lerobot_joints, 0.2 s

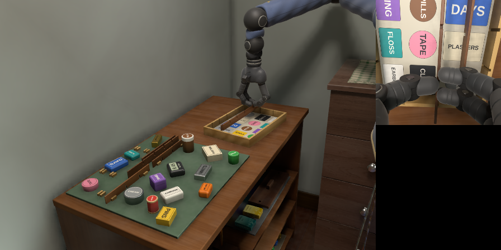R joints 118 68 -124 123 -80 3 162, 588 -457 70, 1 -3 -100, 94 -33 1, 0, tips 0 -11 159, 15 9 160, -15 9 160. Torso joints 586. Camera 322 902 597, 36 -84 -40, -93 -36 -7
{"j1.pos": 118.1, "j2.pos": 67.9, "j3.pos": -123.7, "j4.pos": 123.3, "j5.pos": -79.5, "j6.pos": 2.9, "j7.pos": 162.2, "grip.pos": 0, "thumb_x.pos": 0.0, "thumb_y.pos": -10.6, "thumb_z.pos": 158.6, "index_x.pos": 15.2, "index_y.pos": 8.8, "index_z.pos": 160.0, "middle_x.pos": -15.2, "middle_y.pos": 8.9, "middle_z.pos": 160.0, "t1.pos": 585.9}

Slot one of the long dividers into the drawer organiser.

{"j1.pos": 117.6, "j2.pos": 67.5, "j3.pos": -123.7, "j4.pos": 121.9, "j5.pos": -79.4, "j6.pos": 4.4, "j7.pos": 161.0, "grip.pos": 0, "thumb_x.pos": 0.0, "thumb_y.pos": -1.8, "thumb_z.pos": 152.6, "index_x.pos": 15.2, "index_y.pos": 2.7, "index_z.pos": 156.1, "middle_x.pos": -15.2, "middle_y.pos": 3.0, "middle_z.pos": 156.9, "t1.pos": 585.9}
